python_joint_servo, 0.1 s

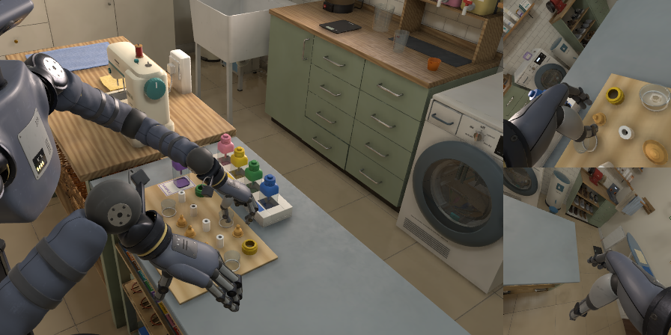R joints 41 74 -13 118 72 -90 31, 474 -385 378, 0 0 -100, 100 0 0, 96, tips 15 -12 123, 21 106 124, 4 106 125, -13 107 122, -28 104 102. L joints 38 33 -56 99 19 -73 55, 569 149 71, 0 0 -100, -100 -2 0, 40, tips 15 -19 124, 24 -75 125, 6 -74 125, -10 -40 66, -21 -39 60. Torso joints 817. Base. Camera 507 -902 987, 7 82 -57, 100 -6 4
right.servo_j([0.722, 1.300, -0.225, 2.067, 1.265, -1.574, 0.536])
right.gripper.move(0.096)
right.move_thumb(0.015, -0.012, 0.123)
right.move_index(0.021, 0.106, 0.124)
right.move_middle(0.004, 0.106, 0.125)
right.move_ring(-0.013, 0.107, 0.122)
right.move_little(-0.028, 0.104, 0.102)
left.servo_j([0.662, 0.577, -0.971, 1.729, 0.333, -1.271, 0.957])
left.gripper.move(0.040)
left.move_thumb(0.015, -0.019, 0.124)
left.move_index(0.024, -0.075, 0.125)
left.move_middle(0.006, -0.074, 0.125)
left.move_ring(-0.010, -0.040, 0.066)
left.move_little(-0.021, -0.039, 0.060)
torso.move(0.817)
base.move(0.000, 0.000, 0.000)

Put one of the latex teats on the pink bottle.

left.servo_j([0.659, 0.576, -0.972, 1.722, 0.330, -1.264, 0.956])
left.move_index(0.024, -0.074, 0.125)
left.move_middle(0.006, -0.075, 0.125)
left.move_little(-0.022, -0.039, 0.059)
